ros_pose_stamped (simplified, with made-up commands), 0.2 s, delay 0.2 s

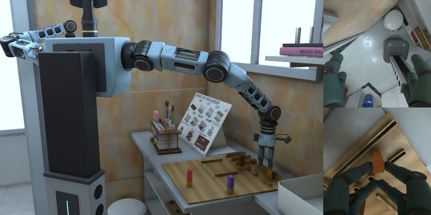R 246 -700 79, 0 0 -100, -100 6 0, 14, tips 18 -13 130, 19 17 131, -19 7 130, -19 -4 130. L 353 334 451, 0 0 -100, 0 -100 0, 112, tips 19 66 131, 19 -66 131, -19 -66 131, -19 66 131. Base. Camera -952 -696 568, 91 35 -21, 36 -93 -1
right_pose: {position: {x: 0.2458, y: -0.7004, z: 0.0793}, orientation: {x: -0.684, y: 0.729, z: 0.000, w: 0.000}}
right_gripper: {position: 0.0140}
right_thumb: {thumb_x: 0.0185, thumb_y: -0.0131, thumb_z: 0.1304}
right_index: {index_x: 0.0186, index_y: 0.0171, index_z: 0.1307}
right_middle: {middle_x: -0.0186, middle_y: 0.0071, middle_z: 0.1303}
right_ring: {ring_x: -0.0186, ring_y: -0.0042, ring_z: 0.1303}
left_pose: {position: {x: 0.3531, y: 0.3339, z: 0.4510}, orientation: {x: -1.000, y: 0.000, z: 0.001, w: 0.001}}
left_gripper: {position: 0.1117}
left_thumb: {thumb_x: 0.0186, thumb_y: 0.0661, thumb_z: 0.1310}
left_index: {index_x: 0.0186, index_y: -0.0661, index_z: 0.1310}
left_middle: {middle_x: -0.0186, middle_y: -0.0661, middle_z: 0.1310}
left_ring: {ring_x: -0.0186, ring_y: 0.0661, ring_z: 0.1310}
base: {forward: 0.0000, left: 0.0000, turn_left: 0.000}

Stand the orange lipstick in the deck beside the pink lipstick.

right_pose: {position: {x: 0.2669, y: -0.6573, z: 0.1418}, orientation: {x: -0.765, y: 0.644, z: 0.001, w: 0.000}}
right_gripper: {position: 0.0000}
right_thumb: {thumb_x: 0.0185, thumb_y: -0.0062, thumb_z: 0.1279}
right_index: {index_x: 0.0186, index_y: 0.0041, index_z: 0.1260}
right_middle: {middle_x: -0.0186, middle_y: -0.0038, middle_z: 0.1250}
right_ring: {ring_x: -0.0186, ring_y: 0.0074, ring_z: 0.1243}
left_pose: {position: {x: 0.3531, y: 0.3339, z: 0.4511}, orientation: {x: -1.000, y: 0.000, z: 0.000, w: 0.000}}
